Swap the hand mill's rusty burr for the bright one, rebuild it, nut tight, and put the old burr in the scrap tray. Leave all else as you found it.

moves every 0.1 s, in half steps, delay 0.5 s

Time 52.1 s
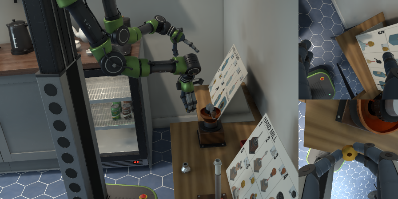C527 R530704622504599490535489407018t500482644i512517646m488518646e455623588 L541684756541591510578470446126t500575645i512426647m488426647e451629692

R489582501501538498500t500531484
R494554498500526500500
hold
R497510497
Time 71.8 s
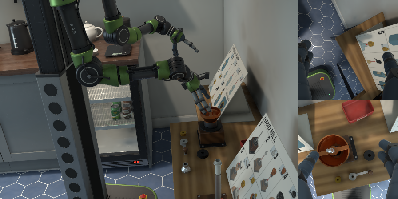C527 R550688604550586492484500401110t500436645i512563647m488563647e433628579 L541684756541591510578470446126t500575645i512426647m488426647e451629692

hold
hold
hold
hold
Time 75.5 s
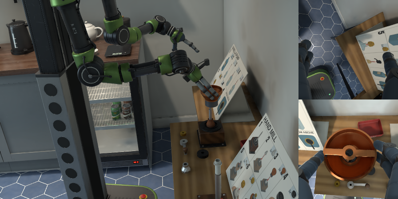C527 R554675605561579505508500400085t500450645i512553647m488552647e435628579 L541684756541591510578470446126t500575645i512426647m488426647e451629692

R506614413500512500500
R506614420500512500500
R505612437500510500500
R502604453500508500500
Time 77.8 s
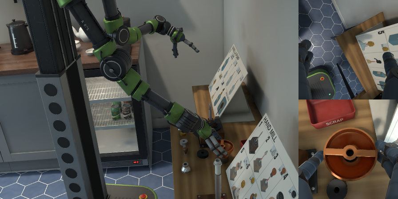C527 R559723570562578496493500400091t500448645i512556646m488556647e461621570 L541684755541591510578470446126t500575645i512426647m488426647e451629692

Rm500498500
hold
hold
R498474512501502508500t500505500i500495500m500496500
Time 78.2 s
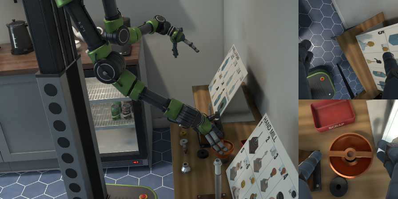C527 R559717570562578496493500400103t500440645i512560647m488562647e454623571 L541684756541591510578470446126t500575645i512426647m488426647e451629692

R499448527502504520500t500513500i500488500m500488500
R497420554503508531500t500513500i500488500m500488500
R493406579504510539500t500513500i500488500m500488500
R490402598505510545500t500513500i500488500m500488500
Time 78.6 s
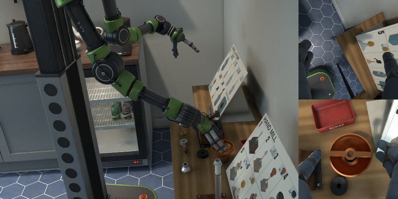C527 R559716570562578496493500400102t500440645i512560647m488559647e453624571 L541684755541591510578470446126t500575645i512426647m488426647e451629692

R489406612505512548500t500512500i500488500m500488500
R487416621507512549500t500512500i500488500m500488500
R488430626509512549500t500505500i500490500m500490500
R488454626509512546500t500505500i500495500m500495500
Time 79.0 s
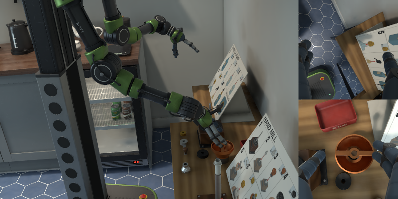C527 R559712573557582496492500400087t500448645i512552647m488552647e451625573 L541684755541591510578470446126t500575645i512426647m488426647e451629692

R488482616509510543500t500501500i500499500m500499500
R490516589508508538500t500507499i500496499m500496499
R493538559506508531500t500501500i500498500m500498500
R495536529505506519500t500507499i500494499m500494499
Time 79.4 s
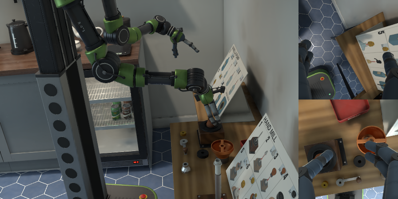C527 R557696591533594495486500401055t500464645i512537647m488537647e452625578 L541684756541591510578470446126t500575645i512426647m488426647e451629692

Rt500498500i500500501m500500501
R496508502
R497502500502500501500
Rm500501500
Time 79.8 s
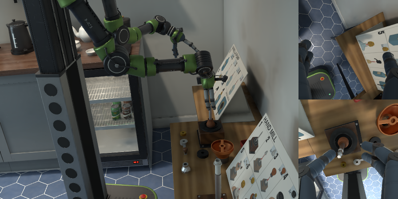C527 R555692610509600498480500402046t500469645i512532646m488532647e462621583 L541684756541591510578470446126t500575645i512426647m488426647e451629692

R498498499
R498500499t500503501i500495500m500495500
R497514497t500504501i500494500m500494500
R497534497
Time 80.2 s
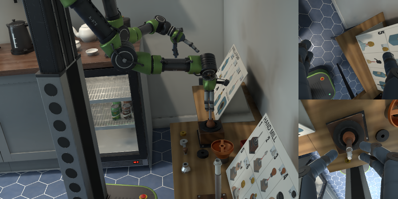C527 R554697613501600500478500403042t500471645i512529647m488529647e467618585 L541684756541591510578470446126t500575645i512426647m488426647e451629692

R497552497t500505500i500494500m500494500
R498564499t500506500i500494500m500494500
R497566497t500506500i500494500m500494500
R498562499t500506500i500494500m500494500
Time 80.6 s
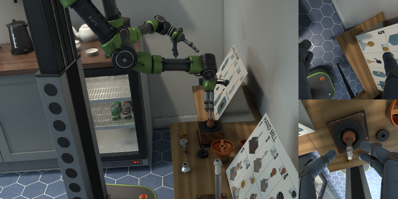C527 R554697614500600500478500402043t500469645i512529647m488530647e468617585 L541684756541591510578470446126t500575645i512426647m488426647e451629692

R497550497t500506500i500494500m500494500
R497536497t500506500i500494500m500494500
R497520497t500506500i500494500m500494500
Rt500501499i500498499m500498499
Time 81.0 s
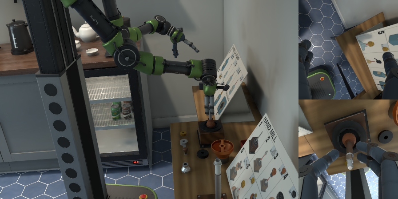C527 R554702613500600500478500402032t500474646i512523647m488523647e471616585 L541684756541591510578470446126t500575645i512426647m488426647e451629692

Rt500505498i500496498m500495498
Rt500509496i500493497m500492496
Rt500512495i500491496m500490496
Ri500492497
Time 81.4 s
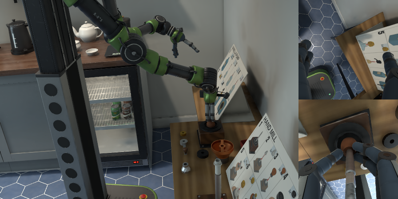C527 R555712613500600500478500402017t500482646i512516647m488516647e477611586 L541684756541591510578470446126t500575645i512426647m488426647e451629692

hold
R496500499
hold
hold
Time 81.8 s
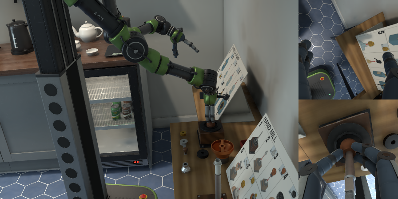C527 R555714613500600500478500402014t500483645i512514647m488515647e479610586 L541684756541591510578470446126t500575645i512426647m488426647e451629692

R497474500
R496448499
R498418499
R497402497
R497394497
R496392499
R498394499
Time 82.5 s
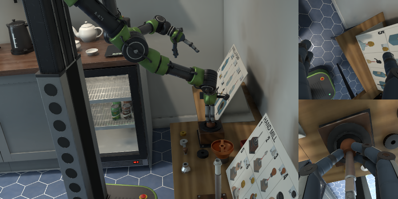C527 R555714613500600500478500402014t500484645i512514646m488515647e478611586 L541684756541591510578470446126t500575645i512426647m488426647e451629692

R497400497
R491426482500502500500
R483458463500504500500
R472500436500508500500
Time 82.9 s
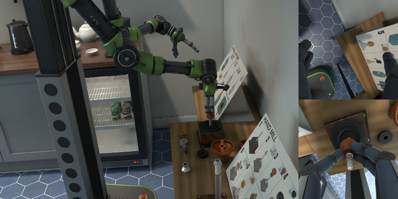C527 R554702613500600500478500402014t500484645i512514646m488516647e469617585 L541684756541591510578470446126t500575645i512426647m488426647e451629692

R464536414500512500500
R458562396500514500500
R454580391500516500500
R454590388500516500500
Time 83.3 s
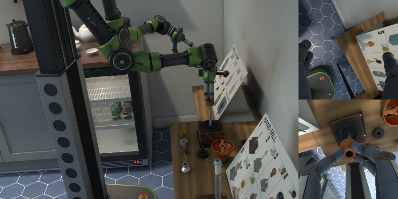C527 R554685613501600500478500403014t500484645i512514646m488516647e465619584 L541684756541591510578470446126t500575645i512426647m488426647e451629692

R454596391500516500500
R455600394500516500500
R456602395500516500500
R458606399497516500500
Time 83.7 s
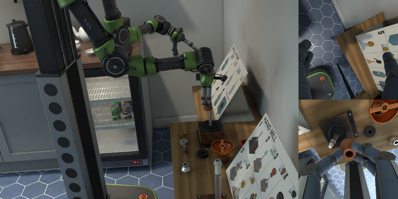C527 R551686604500600500473500404014t500484645i512514646m488516647e459622580 L541684756541591510578470446126t500575645i512426647m488426647e451629692

R459608405498514499500
R464606420498514499500
R473602437500512500500
R482584462
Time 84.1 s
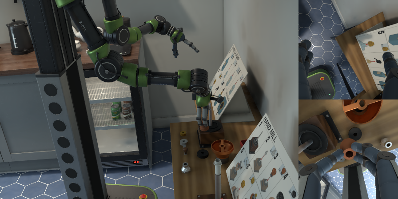C527 R543703584500600501464501407014t500484645i512514646m488516647e454624575 L541684755541591510578470446126t500575645i512426647m488426647e451629692

R491560480
R493534492
hold
R496504499
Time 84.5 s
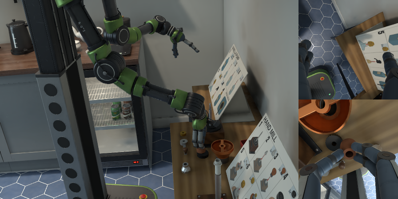C527 R537720569500600500457501410014t500484645i512514646m488516647e455623571 L541684755541591510578470446126t500575645i512426647m488426647e451629692

hold
hold
hold
Rt500508497i500494498m500492497
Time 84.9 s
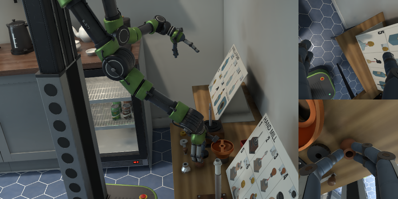C527 R535732564500600500454500411014t500484645i512514646m488516647e465618566 L541684755541591510578470446126t500575645i512426647m488426647e451629692

R497500500t500503499i500498499m500497499
R497498500t500499500i500501500m500501500
R496494499t500498500i500502500m500502500
R496482499t500497500i500503500m500504500
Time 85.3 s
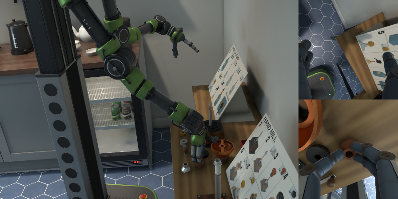C527 R535732564500600500454500411014t500484645i512514646m488515646e466618566 L541684756541591510578470446126t500575645i512426647m488426647e451629692

R493466499t500496500i500504500m500504500
R482456493t500490500i500512500m500510500
R466454485t500492500i500510500
R440460475500502500500
R424470467
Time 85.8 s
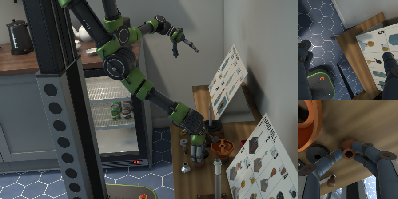C527 R535732564500600500454500411018t500481645i512516646m488517647e465618566 L541684755541591510578470446126t500575645i512426647m488426647e451629692

R424486467
R436502471
R458508482
hold
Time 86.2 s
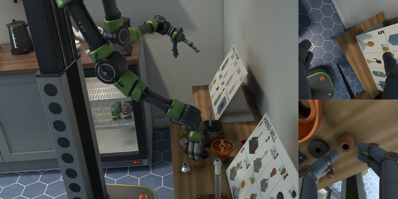C527 R533726563500600500454500411034t500473645i512524646m488525647e456622568 L541684755541591510578470446126t500575645i512426647m488426647e451629692

hold
hold
hold
hold
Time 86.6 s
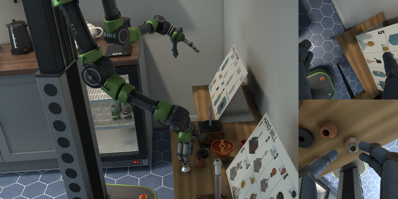C527 R522723558500600500453500412038t500472645i512527646m488527647e443626570 L541684755541590510578470446126t500575645i512426647m488426647e451629692

R497518500t500504500i500496500m500495500
R497536500
R497546500t500504500i500496500m500495500
R498542499t500504500i500496500m500495500
R498526499t500504500i500496500m500495500
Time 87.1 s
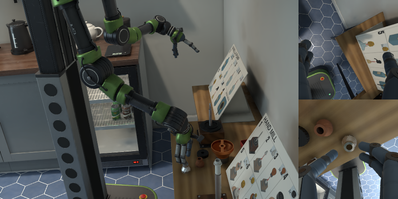C527 R520724557500600500453500412038t500472645i512527646m488527647e442627571 L541684755541591510578470446126t500575645i512426647m488426647e451629692

Rt500504500i500496500m500495500
Rt500504500i500496500m500495500
Rt500504500i500496500m500495500
Rt500504500i500496500m500498500
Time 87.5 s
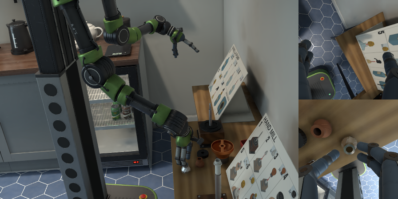C527 R520728557500600500453500412031t500475645i512523646m488523647e444626569 L541684755541591510578470446126t500575645i512426647m488426647e451629692

Rt500502500i500496500m500500499
Rt500499500i500496500
Rt500501500i500501500m500499500
Rt500505498i500498499m500495499
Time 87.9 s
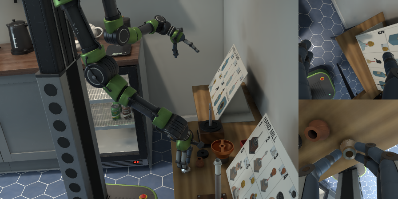C527 R520732557500600500453500412022t500479645i512520646m488518647e447625568 L541684755541591510578470446126t500575645i512426647m488426647e451629692

Rt500509497i500495498m500493498
Rt500510497i500493498m500492498
hold
hold
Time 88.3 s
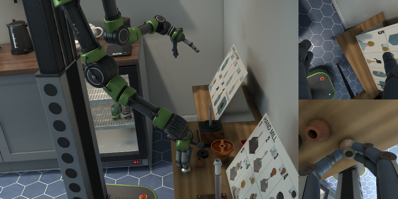C527 R520732557500600500453500412018t500481645i512515647m488517646e447625568 L541684755541591510578470446126t500575645i512426647m488426647e451629692

Rt500508497
Rm500492497
hold
hold
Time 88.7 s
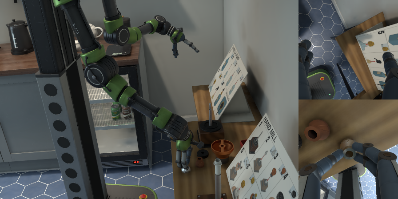C527 R520732557500600500453500412015t500483645i512515646m488516647e447625568 L541684755541591510578470446126t500575645i512426647m488426647e451629692

R500478503t500509497i500493497
R504456508500498500500
R515430525498494499500
R525414546500492500500
R540406565499490502500
R547404579499488502500
R553406587499486502500
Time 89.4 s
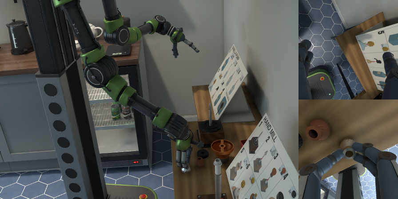C527 R520731557500600500453500412015t500483645i512515646m488516647e446625569 L541684755541591510578470446126t500575645i512426647m488426647e451629692

R554410592500486500500
R555412594500488500500
R557414595500488500500
R557416595500488500500
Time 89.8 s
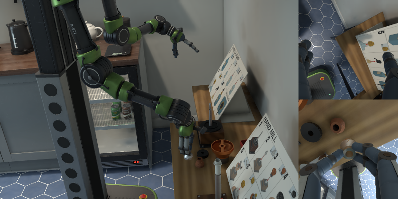C527 R524718565500600499457499410014t500483645i512515646m488516647e442627572 L541684755541591510578470446126t500575645i512426647m488426647e451629692

R557418598500488500500
R559422599499486502500
R559424602499486502500
R560430600500486500500
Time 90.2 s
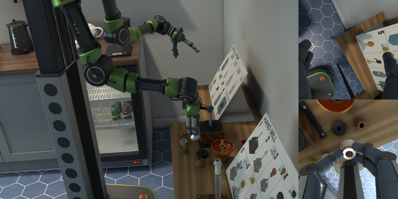C527 R533704579499600498463498407014t500483645i512515646m488516647e443627575 L541684755541591510579470446126t500575645i512426647m488426647e451629692

R559440599500488500500
R550462584500490500500
R538482567500492500500
R521494540m500491497
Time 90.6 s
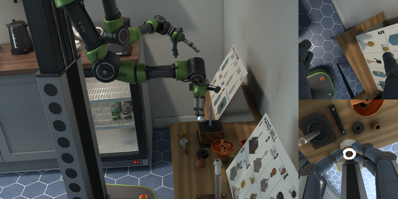C527 R542693592499600498469498405014t500483645i512515646m488516647e451625578 L541684755541591510578470446126t500575645i512426647m488426647e451629692

R509498520
hold
hold
hold
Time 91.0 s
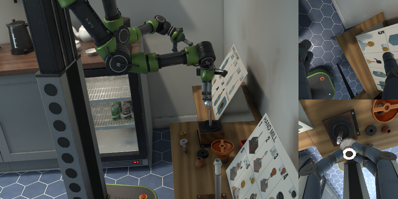C527 R552683610499600497477496403014t500483645i512515646m488516647e462621583 L541684756541591510579470446126t500575645i512426647m488426647e451629692

R498502496
R498508496
R498514496
R497520497
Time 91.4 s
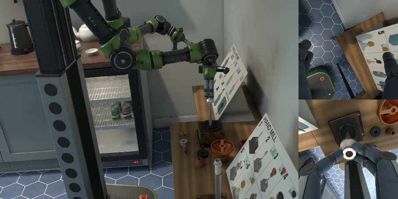C527 R554683614499600497478497403014t500483645i512515646m488515647e466619585 L541684756541591510578470446126t500575645i512426647m488426647e451629692

R497534497
R497548497
R497566497
R497580497
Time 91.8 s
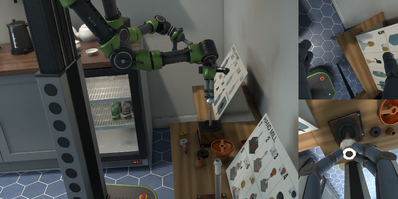C527 R554683613499600497478497402014t500483645i512515646m488515647e466618585 L541684756541591510578470446126t500575645i512426647m488426647e451629692

R497588497
R498590499
R498586499
R498578499
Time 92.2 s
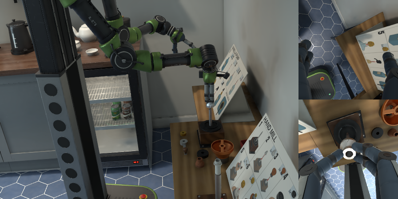C527 R554688613499600497478497402014t500483645i512515646m488515647e467618585 L541684756541591510578470446126t500575645i512426647m488426647e451629692

R497560497
R497542497
R497522497
hold
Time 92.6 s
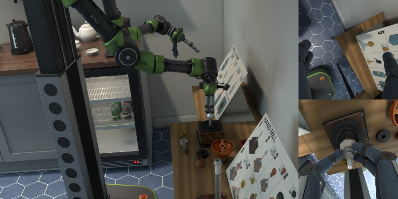C527 R554704613498600497478497403014t500483645i512515646m488515647e471616585 L541684756541591510578470446126t500575645i512426647m488426647e451629692

hold
hold
hold
hold
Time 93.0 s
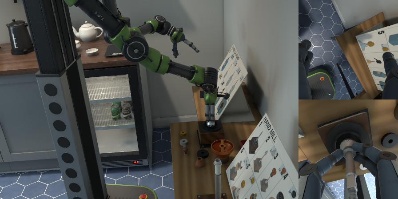C527 R554713613499600497478497402014t500483645i512515646m488515647e479610587 L541684756541591510578470446126t500575645i512426647m488426647e451629692

Rt500504498i500497499m500495498
R496498499t500499500i500500501m500499500
Rt500498500i500502500m500501500
R496492499t500497500i500503500m500503500
R496472499500500497500t500497500i500504499m500504500
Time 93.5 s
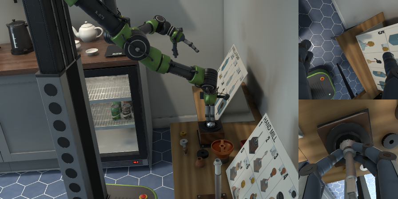C527 R555714613499600497478497403014t500484645i512515646m488515647e481609587 L541684756541591510578470446126t500575645i512426647m488426647e451629692

R497446497498498493500t500493500i500508500m500509500
R495416493497496485500t500485500i500516500m500516500
R494392488496494476500t500478501i500523501m500522500
R494380472495494471500t500474500i500527500m500526499
R496380453495492468500t500472500i500528500m500528500
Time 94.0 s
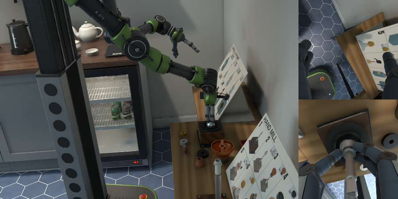C527 R554714613499600497478497403019t500481645i512517646m488517647e480610587 L541684756541591510578470446126t500575645i512426647m488426647e451629692

R499406428495492468500t500476500i500524500m500524500
R504442403495492468500
R506490387496492466500
R507530380495492465500
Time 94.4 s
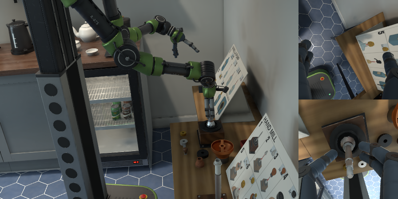C527 R555703613505600496479497402047t500467645i512531647m488531647e467618585 L541684756541591510578470446126t500575645i512426647m488426647e451629692

R506562381496490463500
R505584386496490463500
R505596396497490462500
R503606404497492462500
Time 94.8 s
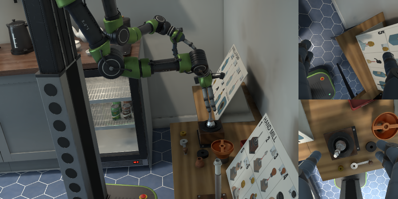C527 R555688603523597494483498401106t500437646i512561647m488561647e454624581 L541684756541591510578470446126t500575645i512426647m488426647e451629692

R502600424496494466500
R500588443497494472500
R499560466498496480500
R497534482
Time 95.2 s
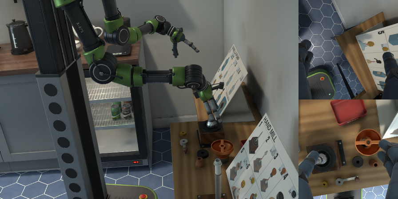C527 R557693587539592494487499401110t500435646i512563647m488563647e448626577 L541684755541591510578470446126t500575645i512426647m488426647e451629692

hold
hold
hold
hold
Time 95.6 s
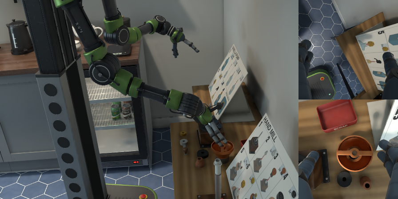C527 R559711572558582496492500400111t500435646i512563647m488563647e450625573 L541684755541591510578470446126t500575645i512426647m488426647e451629692

R500518500t500501500i500499500m500499500
R500538500t500504500i500496500m500496500
R500546500
R498542499t500503500i500496500m500496500
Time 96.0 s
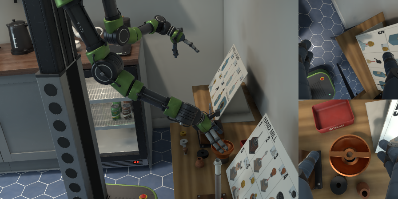C527 R559715570562579496493500400111t500435646i512563647m488563647e452624571 L541684755541591510578470446126t500575645i512426647m488426647e451629692

R498526499t500503500i500496500m500496500
Rt500503500m500496500
Rt500503500i500496500m500496500
Rt500503500i500496500m500496500
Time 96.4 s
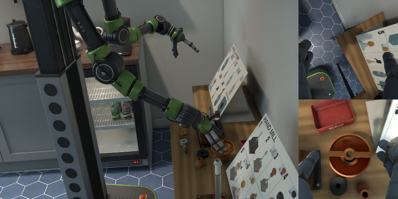C527 R559717570562579496493500400108t500436646i512562647m488562647e455623571 L541684755541591510578470446126t500575645i512426647m488426647e451629692

Rt500503500i500496500m500496500
Rt500503500i500496500m500496500
Rt500503500i500496500m500501500
Rt500503500i500501500m500501500
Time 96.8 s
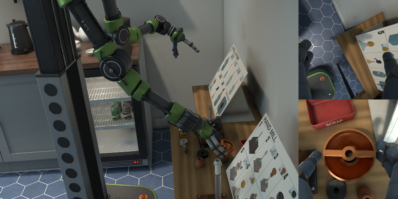C527 R559723570562579496493500400099t500441646i512557647m488557647e461620569 L541684755541591510578470446126t500575645i512426647m488426647e451629692

Rt500504500
Rt500500499
Rt500507500i500493500m500494500
Rt500516500i500486500m500487500
Rt500523499i500480500m500481500
